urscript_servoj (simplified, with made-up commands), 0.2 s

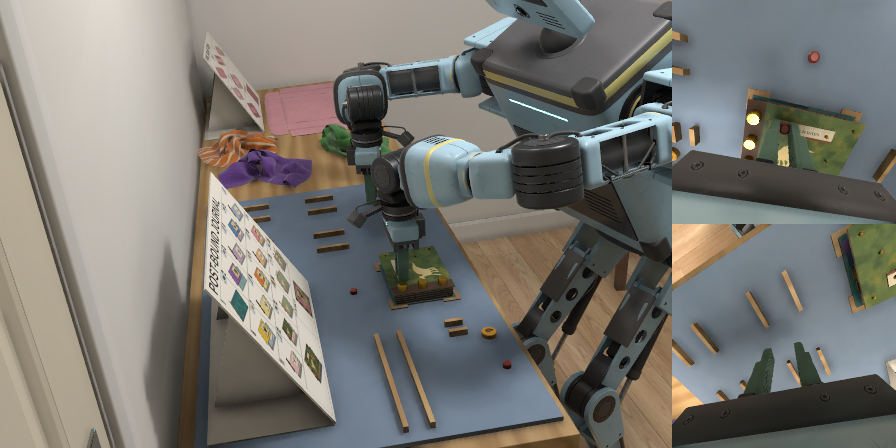R joints 105 53 -72 123 86 -100 101, 427 -226 104, 0 0 -100, 52 85 0, 29. L joints 124 14 -104 92 -86 77 59, 494 16 51, 1 0 -100, -31 -95 -1, 13. Torso joints 376. Base. Camera 1072 1084 763, -35 -83 -44, -90 43 -9
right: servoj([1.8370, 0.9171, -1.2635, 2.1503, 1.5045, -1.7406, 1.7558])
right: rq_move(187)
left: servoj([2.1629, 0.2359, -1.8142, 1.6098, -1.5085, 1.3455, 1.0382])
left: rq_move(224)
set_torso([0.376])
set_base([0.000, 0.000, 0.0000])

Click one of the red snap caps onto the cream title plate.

right: servoj([1.8377, 0.9159, -1.2632, 2.1462, 1.5050, -1.7411, 1.7529])
left: servoj([2.1483, 0.2322, -1.8243, 1.6023, -1.5162, 1.3362, 1.0358])
left: rq_move(238)
set_base([0.000, 0.000, -0.0002])
